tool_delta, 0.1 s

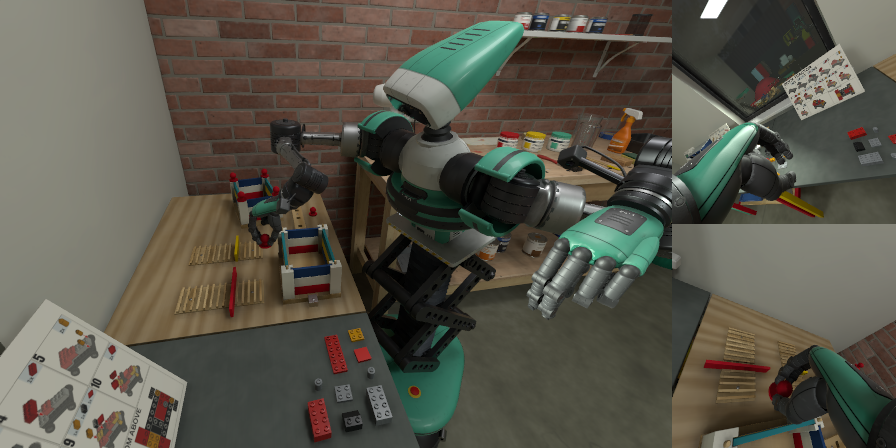R -168 463 676, -9 100 3, -95 -9 30, 13, tips 15 33 124, 23 60 125, 6 62 125, -10 42 56, -22 42 51. L 276 276 285, -21 97 -15, 82 26 52, 17, tips 15 -31 124, 24 -62 126, 6 -63 126, -10 -40 66, -21 -39 60. Base. Camera 1385, 2 52 86, 100 -3 0

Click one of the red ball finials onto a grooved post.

R521448501502500500487t502519494i498490497m500491496r499500501l500500500 L500500500500500500501t500500500i500500500l500500500 B500500500
